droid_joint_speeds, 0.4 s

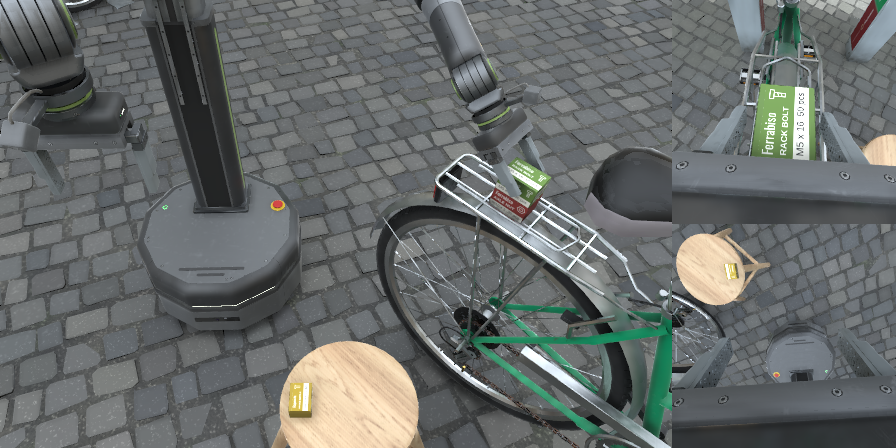R joints 71 -17 48 3 -115 31, 621 71 1053, 0 0 -100, 0 -100 0, 110. L joints -13 59 78 25 -37 54, 408 726 837, 49 50 -71, 71 -70 0, 76. Torso joints 766. Camera 1095 354 1508, -66 1 -75, 3 100 0

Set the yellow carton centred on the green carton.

[0.00, 0.00, 0.00, 0.00, 0.00, 0.00, 0.00, -0.26, 0.25, 0.47, -0.06, -0.20, 0.42, 0.31, 0.000]
